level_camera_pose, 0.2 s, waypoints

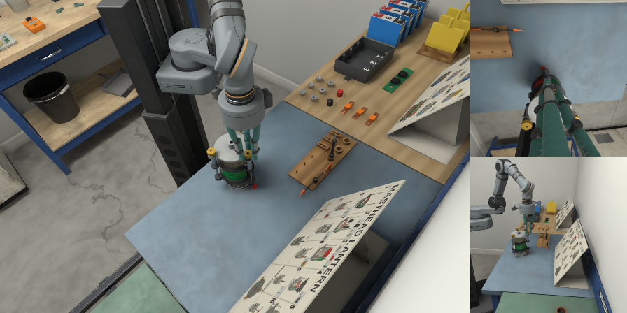R -42 646 515, 0 100 -1, -8 -1 -100, 23. Base. Camera 1667, -9 78 61, 99 12 0
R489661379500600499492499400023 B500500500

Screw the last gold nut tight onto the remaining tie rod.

R489662379500600499447499415018
